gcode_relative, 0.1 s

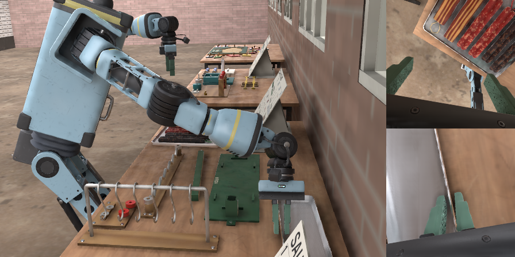R 486 -665 21, -13 -40 -91, -95 31 0, 14. L 366 366 275, -1 2 -100, 0 -100 -2, 110. Base. Camera 109 -1550 576, 17 94 -29, 98 -19 -4

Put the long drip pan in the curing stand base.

T1 G91 G1 X0.0 Y0.0 Z0.0 A0.0 B0.0 C0.0 S0.0
